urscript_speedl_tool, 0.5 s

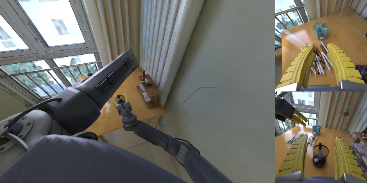R -143 549 451, -40 8 91, 91 0 41, 81. L -349 553 588, 2 57 82, 100 0 -2, 37. Camera 734, 0 74 67, 100 0 0

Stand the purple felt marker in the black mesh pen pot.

speedl(in_tool([0.028, -0.008, -0.036, 0.00, 0.00, 0.00]), a=5) # right
rq_move(69) # right
speedl(in_tool([0.000, 0.000, 0.000, 0.00, 0.00, 0.00]), a=5) # left
rq_move(171) # left
